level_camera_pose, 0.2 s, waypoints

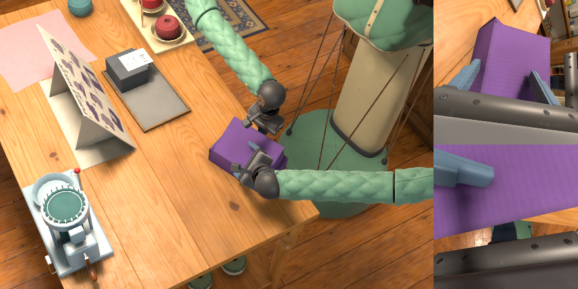R 246 1552 1153, -2 100 -1, -77 -1 63, 0. L 185 1546 1063, -29 54 79, 50 -62 61, 88. Base. Camera 1641, 5 81 58, 100 -6 0
R561888538498600499423499563000 L546887516471554579550438561088 B500500500

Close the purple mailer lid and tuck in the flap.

R562889538490599489423499563000 L547888517468558575554446565088
